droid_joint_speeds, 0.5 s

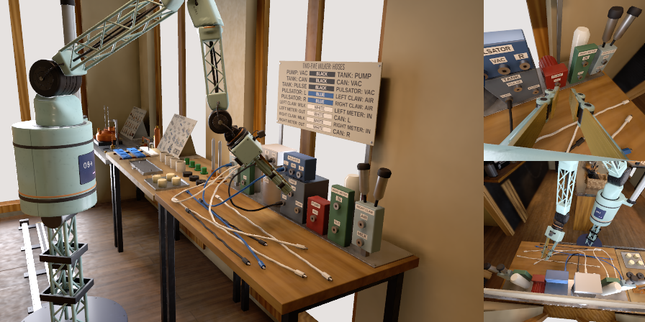R joints 7 55 117 -19 -38 5, 926 -46 197, 70 11 -70, 14 -99 -2, 28. Torso joints 335. Base. Camera 947 -1480 639, -12 96 -24, 99 13 2

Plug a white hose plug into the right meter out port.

[-0.06, 0.26, -0.26, 0.76, 0.02, -0.14, 0.84, 0.000, 0.000, 0.000, 0.000]
